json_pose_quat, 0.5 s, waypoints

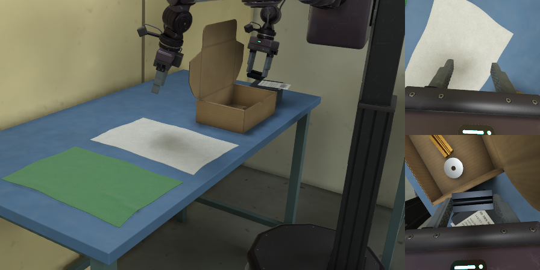R 321 -61 136, 9 20 -98, 87 -49 -2, 70. L 499 380 162, 26 0 -97, 25 -97 7, 64. Base. Camera -139 1624 560, 34 -87 -37, -92 -38 5
{"right": {"position": [0.321, -0.061, 0.136], "rotation": [0.064, -0.858, -0.502, -0.091], "gripper": 0.070}, "left": {"position": [0.499, 0.380, 0.162], "rotation": [0.018, 0.983, 0.128, 0.131], "gripper": 0.064}, "base": [0.000, 0.000, 0.000]}

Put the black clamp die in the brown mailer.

{"right": {"position": [0.347, 0.128, 0.123], "rotation": [0.163, -0.789, -0.545, -0.230], "gripper": 0.060}, "left": {"position": [0.499, 0.381, 0.162]}}
